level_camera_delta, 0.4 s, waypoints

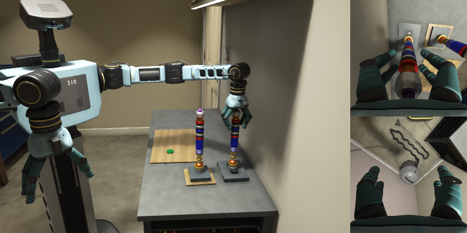R -275 346 494, 0 100 0, 74 0 67, 112, tips 19 -66 131, 19 66 131, -19 66 131, -19 -66 131. L 243 421 978, 0 100 0, -99 0 -15, 46, tips 19 31 131, 19 -31 131, -19 -31 131, -19 31 131. Base. Camera 658, -1 36 93, 100 2 0

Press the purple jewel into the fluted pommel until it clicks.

R499500500500500500500 L499519500500500500500t500500500i500500500m500500500r500500500 B500500500
